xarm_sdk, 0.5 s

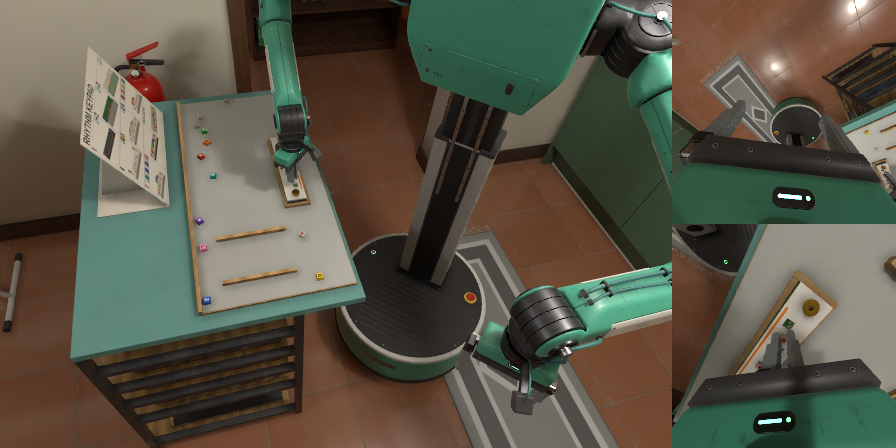R 206 -415 53, -1 1 -100, 100 -1 -1, 9. L 630 246 303, 0 0 -100, 0 -100 0, 110. Base. Camera 1039 115 1063, -57 -26 -78, -48 87 6
right.set_servo_cartesian([206.3, -415.3, 53.2, -179.2, -0.8, 89.4])
right.set_gripper_position(71)
left.set_servo_cartesian([629.8, 246.0, 303.0, -179.7, 0.1, -0.1])
left.set_gripper_position(850)
base.move(0.0, 0.0, 0.0)

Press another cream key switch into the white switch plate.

right.set_servo_cartesian([218.4, -403.6, 72.7, -179.6, -0.8, 93.7])
right.set_gripper_position(74)
left.set_servo_cartesian([629.5, 245.5, 303.1, -179.8, 0.2, -0.1])
